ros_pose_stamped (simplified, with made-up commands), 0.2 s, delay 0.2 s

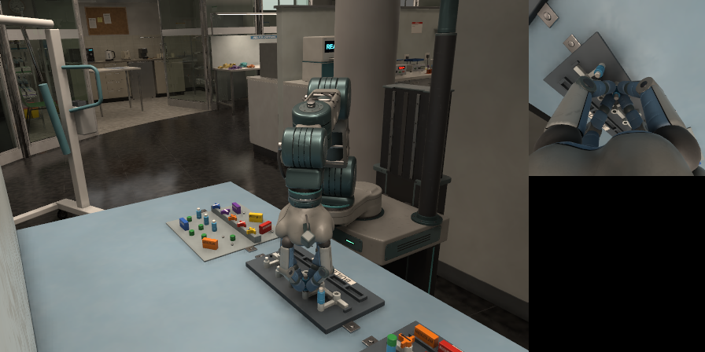R 518 347 54, 0 0 -100, 21 -98 0, 12, tips 0 -16 157, 14 0 158, 0 15 157, -16 0 158. Base. Camera 928 917 502, -47 -82 -32, -86 51 -3
pose: {position: {x: 0.5178, y: 0.3471, z: 0.0540}, orientation: {x: -0.994, y: -0.106, z: 0.001, w: 0.002}}
gripper: {position: 0.0118}
thumb: {thumb_x: 0.0000, thumb_y: -0.0157, thumb_z: 0.1575}
index: {index_x: 0.0145, index_y: 0.0000, index_z: 0.1581}
middle: {middle_x: 0.0000, middle_y: 0.0151, middle_z: 0.1573}
ring: {ring_x: -0.0165, ring_y: 0.0000, ring_z: 0.1576}
base: {forward: 0.0000, left: 0.0000, turn_left: 0.000}

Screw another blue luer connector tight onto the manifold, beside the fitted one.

pose: {position: {x: 0.5180, y: 0.3459, z: 0.0534}, orientation: {x: -0.894, y: -0.449, z: 0.002, w: 0.001}}
gripper: {position: 0.0261}
thumb: {thumb_x: 0.0000, thumb_y: -0.0225, thumb_z: 0.1574}
index: {index_x: 0.0221, index_y: 0.0000, index_z: 0.1577}
middle: {middle_x: 0.0000, middle_y: 0.0221, middle_z: 0.1573}
ring: {ring_x: -0.0225, ring_y: 0.0000, ring_z: 0.1575}
